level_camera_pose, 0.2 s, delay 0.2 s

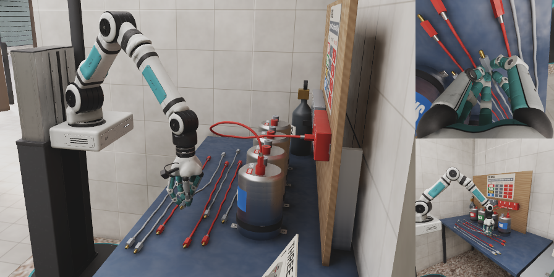R -59 560 1159, 5 100 -2, 2 2 100, 11, tips 0 -10 150, 27 -8 147, 15 16 148, -1 9 150, -2 -1 148. Base. Camera 635, 0 29 96, 100 0 0
R485640540505600498502502600011t500500500i500500500m500500500r500500500l500500500 B500500500

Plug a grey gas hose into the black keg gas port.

R486626551519598493518504598033t500530480i468509482m477473478r520465472l533511474
